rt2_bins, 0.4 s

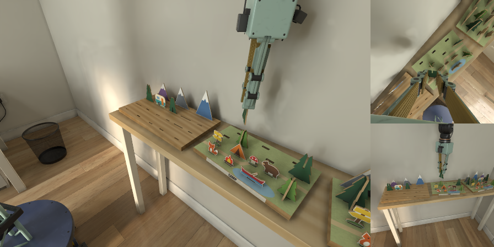R 917 285 958, -1 0 -100, 7 -100 0, 29. Camera 844 -232 1184, -18 82 -54, 98 21 0

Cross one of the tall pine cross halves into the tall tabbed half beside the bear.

0 178 96 139 129 129 71 254
